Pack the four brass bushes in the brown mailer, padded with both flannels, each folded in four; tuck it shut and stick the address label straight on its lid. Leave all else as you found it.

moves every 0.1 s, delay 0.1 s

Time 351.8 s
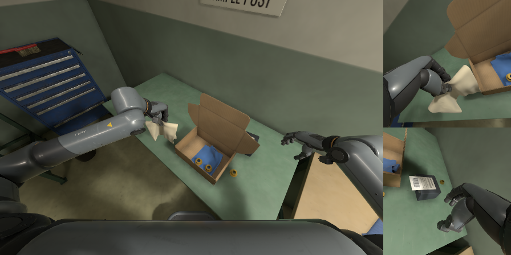C552 R612628316500600500478500598055t517511624i527583625m506583624r484583621e616586201 L469613343500600500459500409000t512463624i524449625m506446626r487452621e386578265 E500552

hold
hold
hold
hold
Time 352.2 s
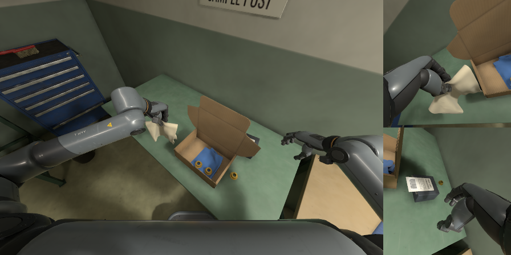C552 R612628316500600500478500598055t517511624i527582625m506583624r484583621e616586204 L469613343500600500459500409000t512463624i524449625m506446626r487452621e386579268 E500552

hold
hold
hold
hold
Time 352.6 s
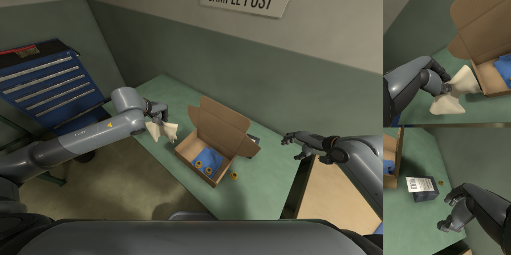C552 R612628316500600500478500598055t517511624i527582625m506583624r484583621e616586203 L469613343500600500459500409000t512463624i524449625m506446626r487452621e386579268 E500552

hold
hold
B500500500
hold
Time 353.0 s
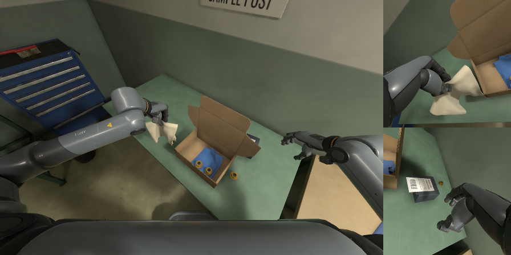C552 R612628316500600500478500598055t517511624i527582625m506583624r484583621e616586204 L469613343500600500459500409000t512463624i524449625m506446626r487452621e386579268 E500552

hold
hold
hold
hold
